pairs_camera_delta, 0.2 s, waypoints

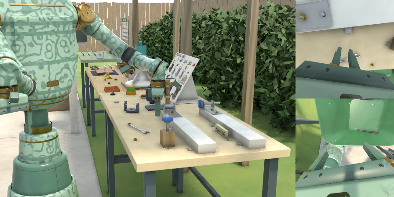R -425 111 1128, 0 98 22, -68 17 -72, 110. L 46 65 1667, 1 97 23, -10 23 -97, 22. Base. Camera 511, 0 -98 -22

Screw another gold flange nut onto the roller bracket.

R: position x=+0 y=+0 z=+0 rotation rx=+0.0 ry=+0.0 rz=+0.0 | L: position x=-60 y=+34 z=-95 rotation rx=-0.8 ry=-42.2 rz=-10.2 | base forward=+0 left=+0 turn_left=+0.0
